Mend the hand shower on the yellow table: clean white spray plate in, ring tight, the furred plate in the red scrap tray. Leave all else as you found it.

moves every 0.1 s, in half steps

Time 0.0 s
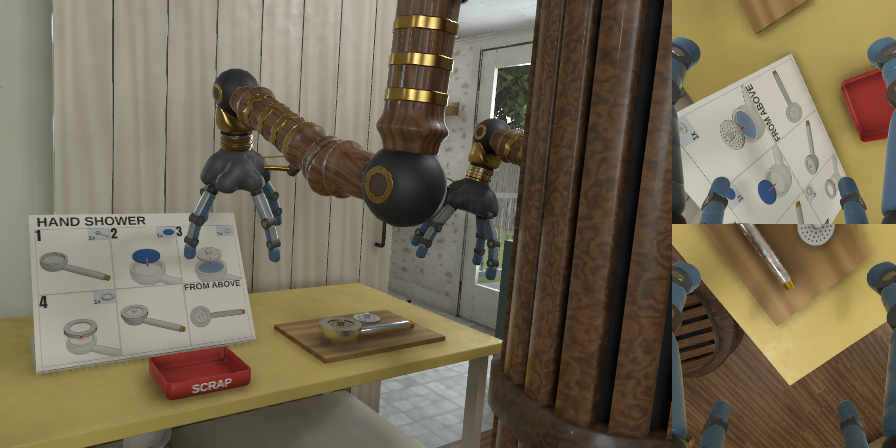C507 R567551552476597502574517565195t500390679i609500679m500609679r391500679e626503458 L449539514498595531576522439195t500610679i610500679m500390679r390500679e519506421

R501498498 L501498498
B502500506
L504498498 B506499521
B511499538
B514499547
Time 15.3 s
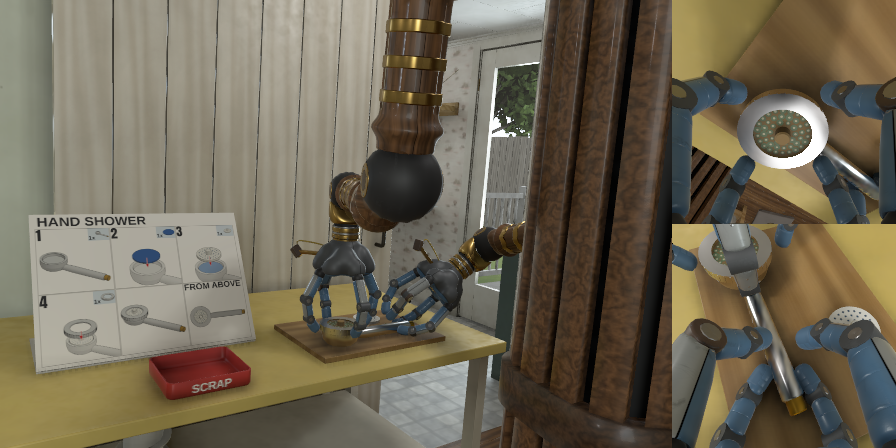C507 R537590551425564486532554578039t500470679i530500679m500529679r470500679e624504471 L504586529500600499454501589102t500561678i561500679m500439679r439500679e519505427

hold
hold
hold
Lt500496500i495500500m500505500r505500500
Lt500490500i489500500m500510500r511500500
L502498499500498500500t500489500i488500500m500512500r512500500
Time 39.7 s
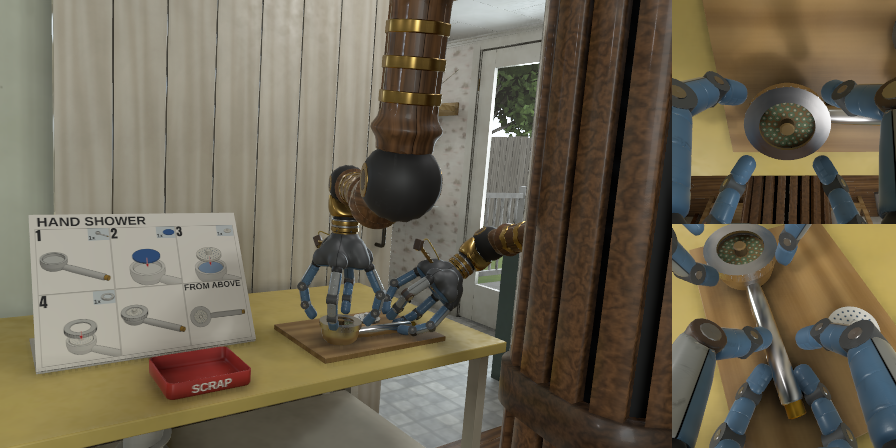C507 R537590551425564486532554578039t500470679i530500679m499529678r470499679e624504470 L504583530500600499523501597102t500561679i561500679m500440679r439500679e519505428

Rr502505499 L500502500500498500500
L501508502501494502500
Rm498496498 L503508503501492502500
Rr503505499 L503506500
L502506499
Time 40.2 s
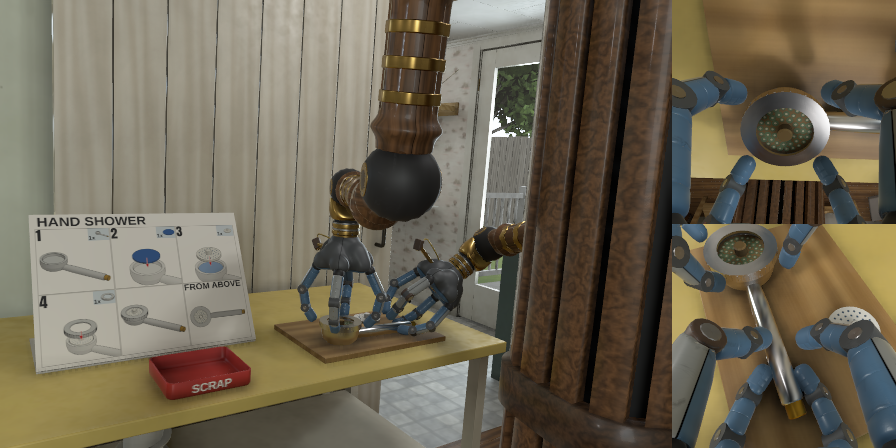C507 R537590551425564486532554578039t500470679i530500679m500529678r470500679e624504470 L504585531499600499518501598102t500561679i561500679m500440679r439500679e518505428

Rm498496499 L500506497
L500502497
L500500497
Rm497497499
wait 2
Lt500494500i495500500m500505500r505500500
Rm497498499 Lt500488500i489500500m500511500r511500500
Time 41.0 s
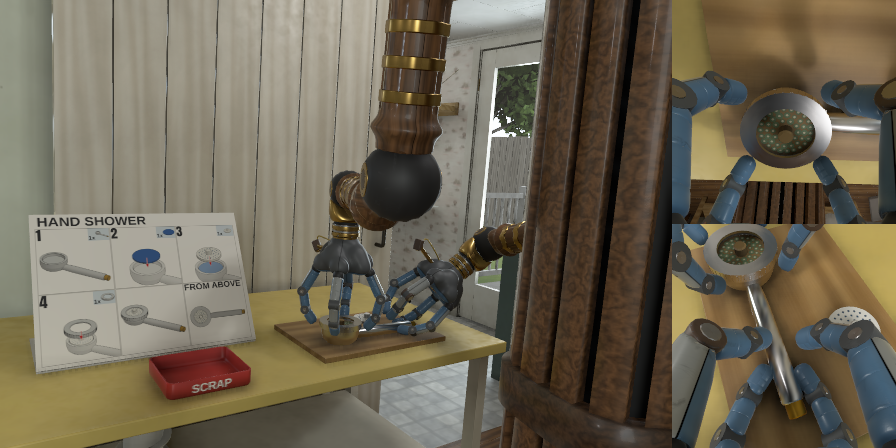C507 R537590551425564486532554578038t500470679i530500679m500529679r470500679e624504470 L504586531499600499519501598100t500560679i560500679m500441679r439500679e519505428

L502498499t500488499i488500500m500512500r512500500
Lt500498499i498500500m500502500r502500500
L502500499t500495498i495500498m500506498r507500498
Rr503505499 Lt500490497i488500496m500513496r514501496
Rm497498499 Lt500488496i485500495m500517495r517501495
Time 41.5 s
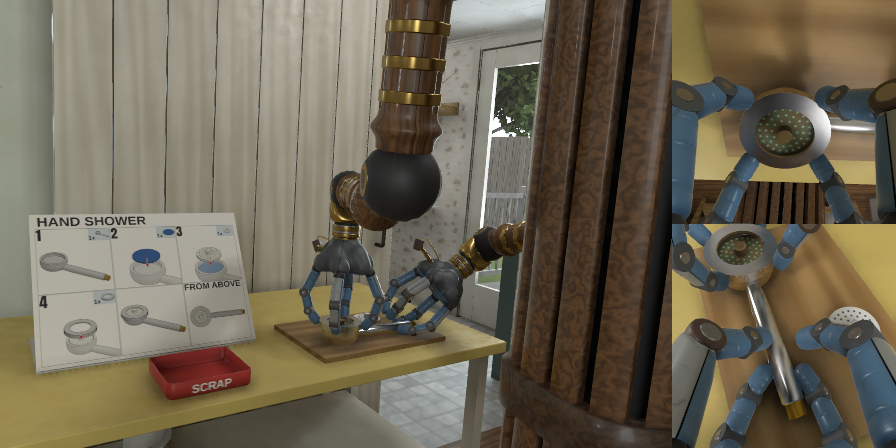C507 R537589551425564486532554578039t500470679i530500679m500529679r470500679e624504470 L504586531499600499519501598086t500553678i552500678m500447678r446500678e518505428

hold
Rm497499499
Lt500489497m499515496
Rm497499500
Rr504505500
hold
L502496499
L502494499
Rr503504498 L502492499
L502490499
L502488499
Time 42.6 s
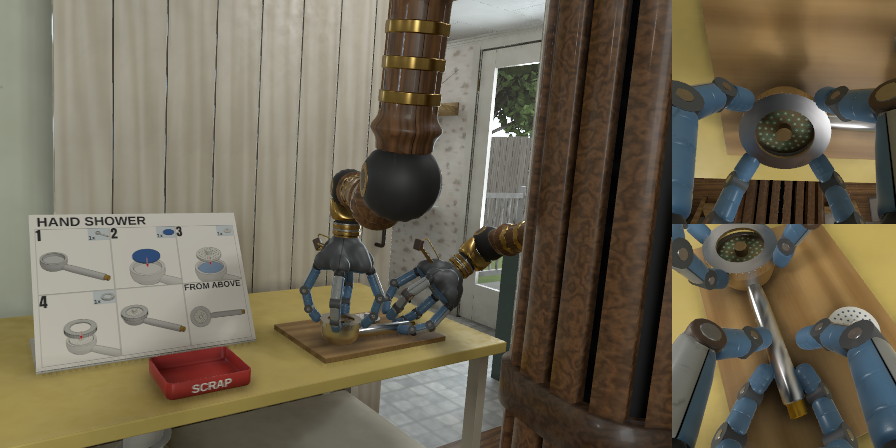C507 R537589551425564486532554578040t500470679i530500679m501530679r471501679e624504470 L504585531499600500519501598086t500553678i552500678m500447678r446500678e519505428

L500492497
Rr502504499
Rm496498499
Rr502503499
hold
Rm495498499 L497486497
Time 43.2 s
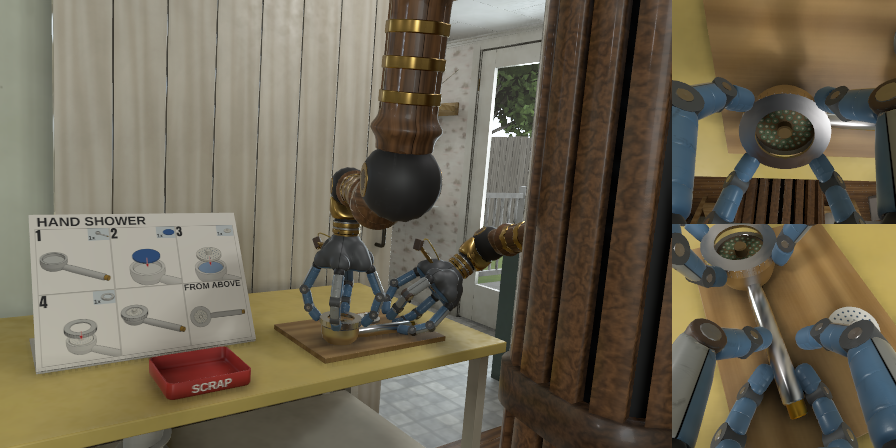C507 R537589551425564486532554578039t500470679i530500679m501529679r471500679e624504470 L504584531499600499519501598086t500553678i552500678m500447678r446500678e519505428

L495464494
L476458484
Rm495499499 L446470465500498500500
L424486452500496500500
L414500447500494500500
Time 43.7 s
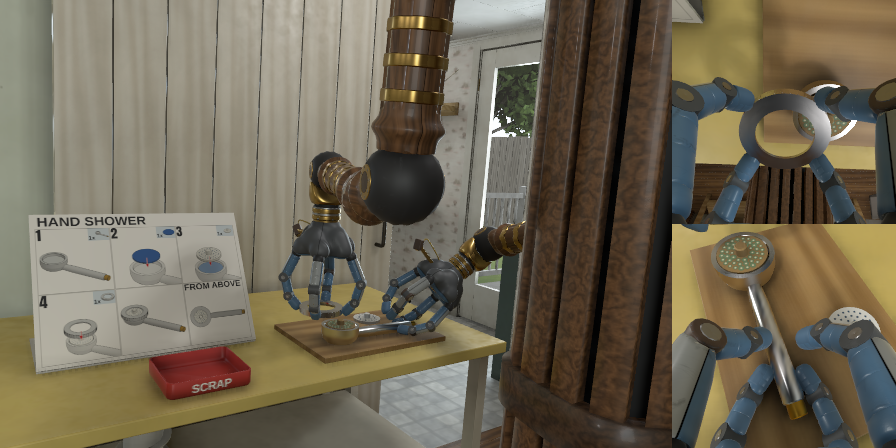C507 R537589551424564486532554578040t500470679i530500679m500530679r471501679e624504470 L491576523500600500517500599086t500553678i552500678m500447678r446500678e518505423

L411508447500494500500
L412512444500494500500
Rr502502499 L421526452500494500500
L440552462498496501500
Rm495498500 L462566475
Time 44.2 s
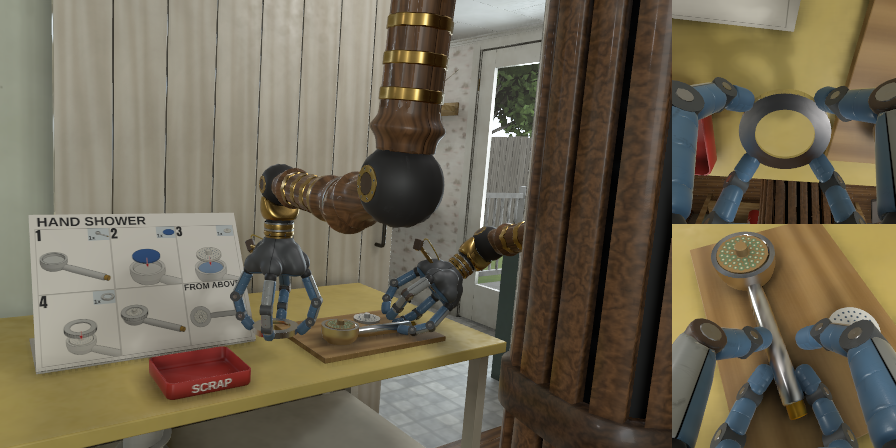C507 R537589551425564486532554578040t500470679i530500679m500530678r470500679e624504471 L470586510501600500512500599086t500553678i552500678m500447678r446500678e518506418

L484562488i487501497
L497548497
L503532500
L503518500
hold
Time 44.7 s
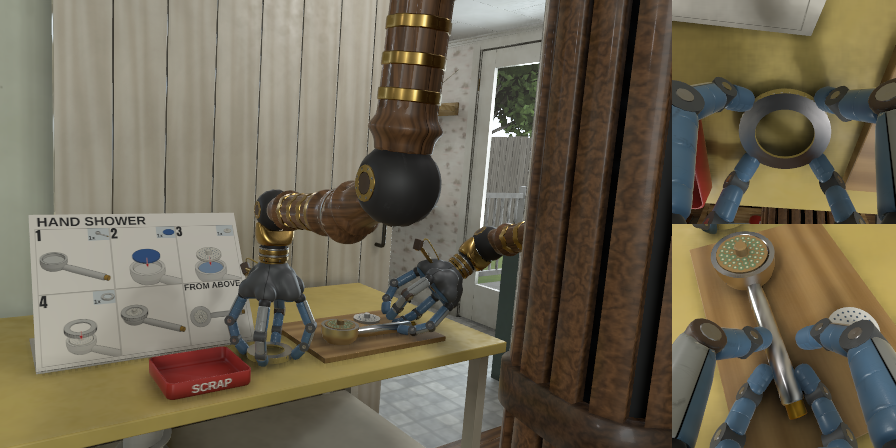C507 R537589551425564486532554578039t500470679i530500679m500529679r470500679e624504470 L468597510500600499512501599086t500553678i552500678m500447678r446500678e517505420

L502498499
Rm496499499 Lm499516495
hold
Lt500495499i493501499m499508498r508500498
Lt500499500i500499500m500500501r500499500
Lt500501500i501500500m500499500r499500500
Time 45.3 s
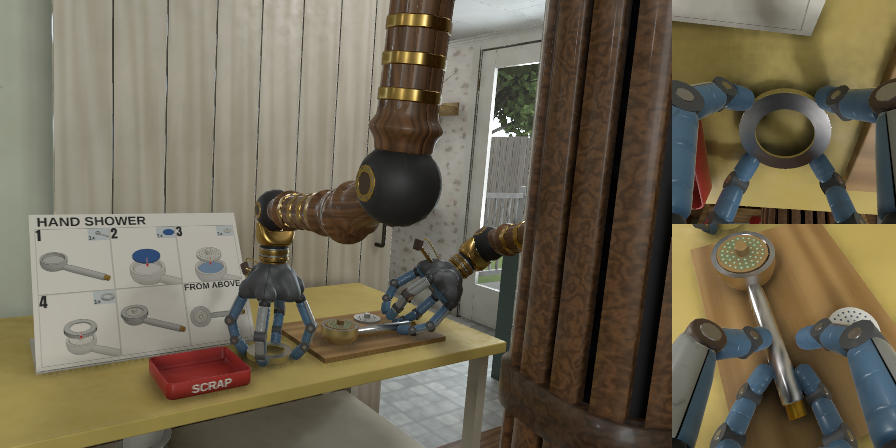C507 R537590551425564486532554578039t500470679i530500679m500529679r470500679e624504471 L468596510500600500512500599088t500554679i553500678m500446679r445500679e517505420

Rm496499500 Lt500501500i502500500m500498500r499500500
L502484499t500502500i502500500m500498500r498500500
L502458499t500503500i503500500m500497500r498500500
L502438499t500506500i506500500m500494500r495500500
L502432499i506500500m500494500r495500500
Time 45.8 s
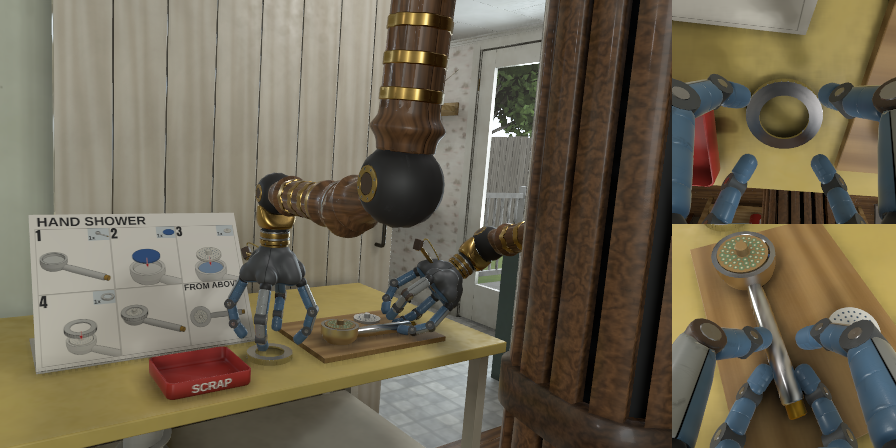C507 R537589551425564486532554578039t500470679i530500679m500529679r470500679e624504471 L468586510499600500512500599098t500559679i558500678m500442679r441500679e518506418

L503446497
L502476499t500502500i503500500
hold
L500500497
Rm497499500
Lt500503501i505500502m500497501r495500501
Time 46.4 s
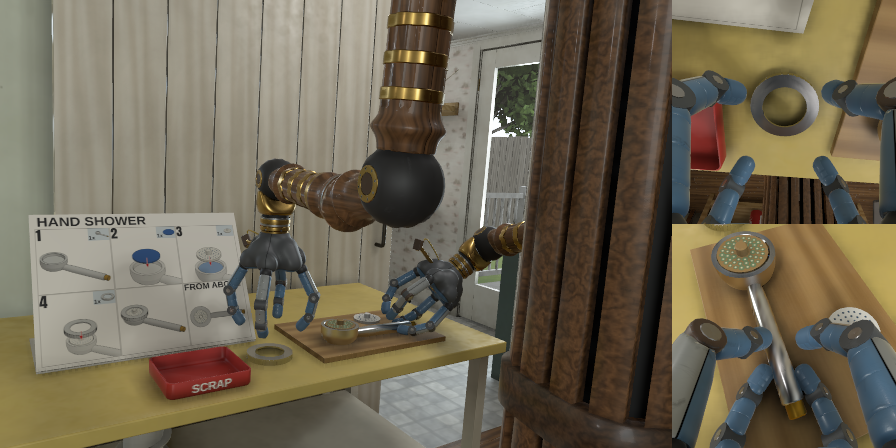C507 R537590551425564486532554578039t500470679i530500679m500529679r470500679e624504471 L468582510500600500512500599103t500562678i561500678m500439679r439500679e518506418

Rr503503499 Lt500514503i522500503m500485503r478500503
Lt500526504i548500499m500469503r452500499
Rm497499499 Lt500536501i566500486m500459500r433500487
Lt500533497i561500478m500466497r438500478
Li535500484m500479497r460500479
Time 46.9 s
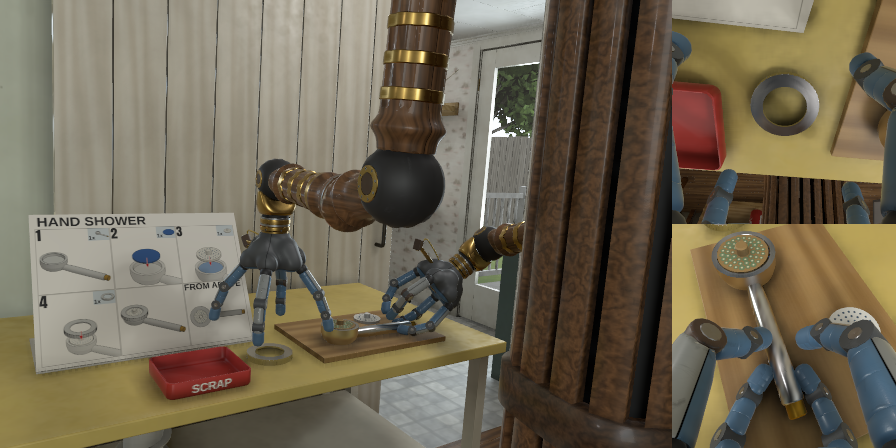C507 R537590551425564486532554578040t500470679i530500679m500530679r470500679e624504471 L468582510500600500512500599180t500599681i626500671m500399681r372500671e518506418

Lt500509498i519500487m500491498r484500488
Lt500505499i508500493r494500494
hold
Lt500501500i503500497
L506498500t500489500i505500495m500506500
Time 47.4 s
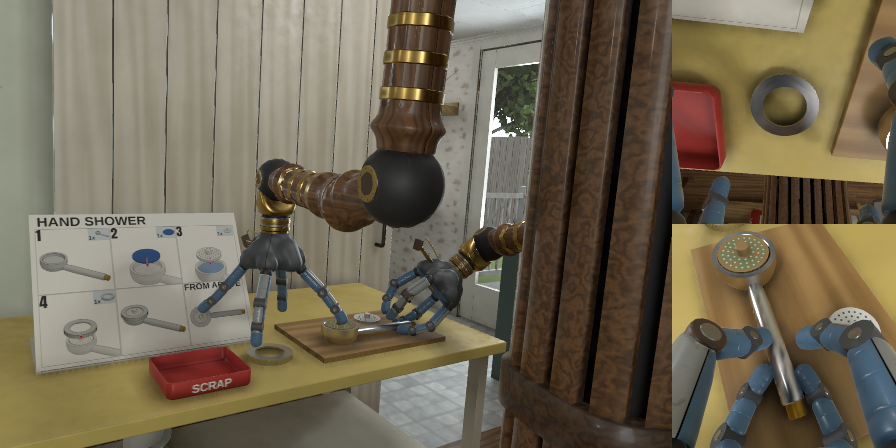C507 R537590551425564486532554578040t500470679i530500679m500530679r470500679e624504471 L468582510500600500512500599195t500610679i641500662m500390679r355500658e518506418

L510496505t500486500m500511500
L514496507m500511500
L517496507500502500500t500493500m500510500
L519494510t500495500m500510499
L520494511500502500500t500495500m500510499
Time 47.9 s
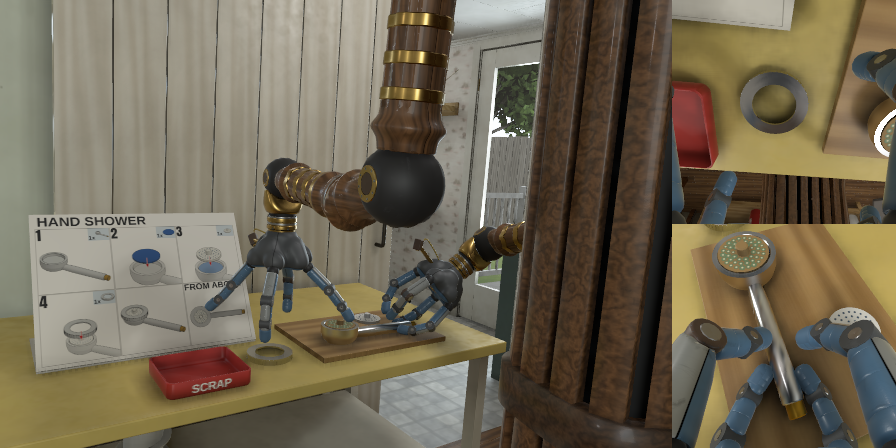C507 R537590551425564486532554578040t500470679i530500679m500530679r470500679e624504471 L472581512500600500513500599168t500594679i640500662m500406679r355500657e518506418

L523494512500502500500t500495500m500511500
L526494512502502499500t500494500m500512500
L527494513502504499500t500493500m500513500
L530494516t500492500m500512500
L531492518500502500500t500492500m500512500
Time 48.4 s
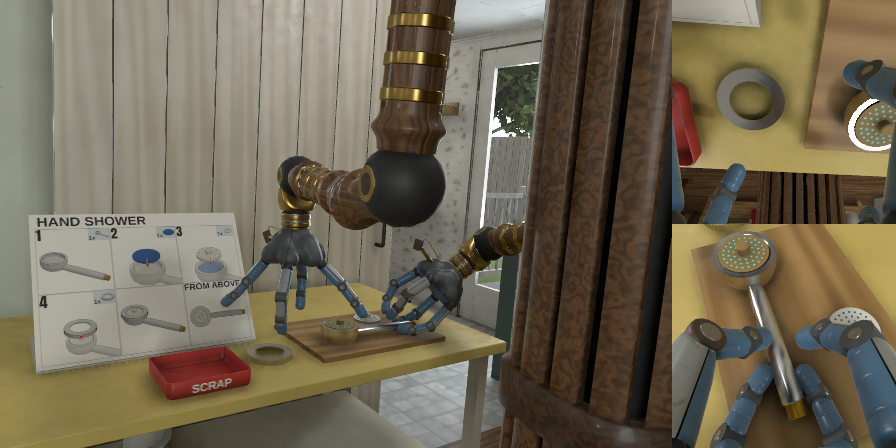C507 R537589551425564486532554578040t500470679i530500679m500530679r470500679e624504471 L479579516500600500515500599141t500584679i640500662m500424679r355500657e518506419

L530492516500502500500t500492500m500512500
L531492518500502500500t500492500m500512500
L531492518500502500500t500492500m500512500
Rm497498500 L530492516500502500500t500492500m500512500
L532492515502502499500t500490500m500512500
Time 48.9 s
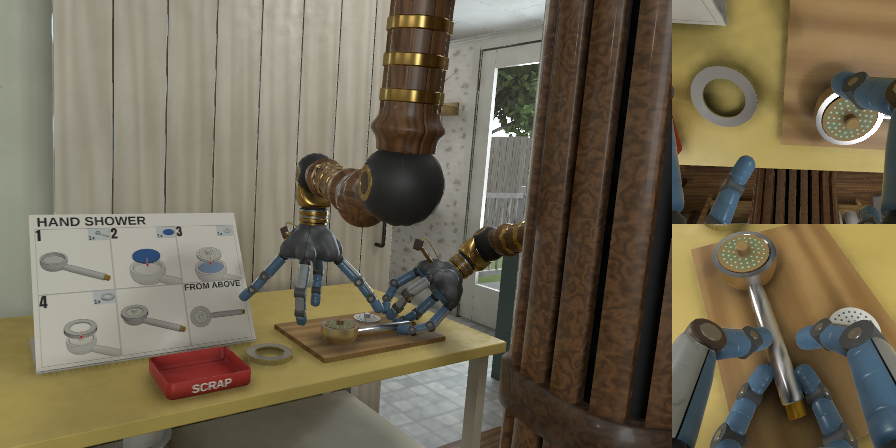C507 R537590551425564486532554578040t500470679i530500679m500530679r470500679e624504471 L488578521500600500517500599111t500572679i640500662m500441679r355500657e518505421

L533492516502504499500t500488500m500512500
Rr502503500 L533492516t500488500m500512497
L530494516t500488500m500512492
L531496518t500488500m500511489
L531498518t500488499m500511487
